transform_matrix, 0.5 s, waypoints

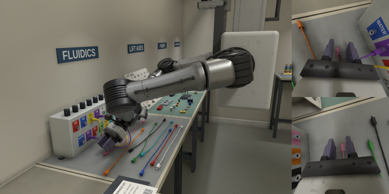R 535 -201 48, -5 -82 -58, -100 7 0, 31. L 551 224 48, 39 72 -57, 88 -48 0, 36. Base. Camera 52 976 494, 35 -90 -25, -93 -36 -2
right matrix: -0.039 -0.998 -0.054 0.535 -0.575 0.067 -0.815 -0.201 0.817 -0.001 -0.577 0.048; gripper: 0.031
left matrix: 0.274 0.878 0.393 0.551 0.504 -0.479 0.719 0.224 0.819 0.002 -0.574 0.048; gripper: 0.036
base: 0.000 0.000 0.000

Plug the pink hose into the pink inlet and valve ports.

right matrix: -0.025 -0.999 -0.037 0.532 -0.572 0.045 -0.819 -0.200 0.820 0.001 -0.573 0.020; gripper: 0.028
left matrix: 0.278 0.873 0.400 0.548 0.501 -0.487 0.715 0.223 0.819 0.002 -0.573 0.020; gripper: 0.031
